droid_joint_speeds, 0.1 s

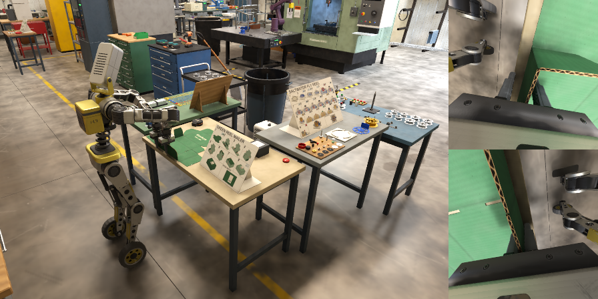R joints 86 28 -123 103 77 -53 -13, 382 -104 21, 1 7 -100, -100 -3 -1, 7. L joints 75 15 -110 94 73 -64 -5, 377 8 19, 0 -7 -100, 100 2 0, 34. Torso joints 469. Base. Camera -506 -1920 1120, 54 69 -48, 79 -61 0

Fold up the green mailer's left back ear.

[0.00, 0.00, 0.00, 0.00, 0.00, 0.00, 0.00, 0.84, 0.00, 0.00, 0.00, 0.00, 0.00, 0.00, 0.00, 0.94, 0.000, 0.000, 0.000, 0.00]
